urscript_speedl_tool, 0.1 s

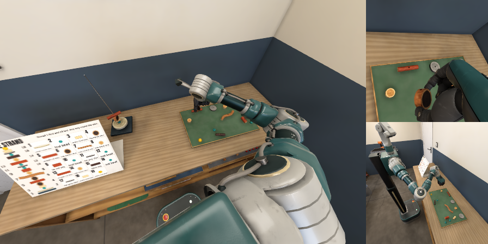R 77 501 448, -11 99 -8, 46 12 88, 18, tips 15 24 124, 15 71 125, 7 44 68, -10 41 60, -21 41 54. Base. Head -28 55. Camera 688, 0 82 57, 100 0 0

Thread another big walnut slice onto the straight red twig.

speedl(in_tool([0.195, -0.089, -0.087, -0.03, 0.51, -0.54]), a=5)
rq_move(248)
set_thumb([0.000, 0.000, 0.000])
set_index([0.000, 0.000, 0.000])
set_middle([0.000, 0.000, 0.000])
set_ring([0.000, 0.000, 0.000])
set_little([0.000, 0.000, 0.000])
set_base([0.000, 0.000, 0.00])
set_head([0.00, 0.00])
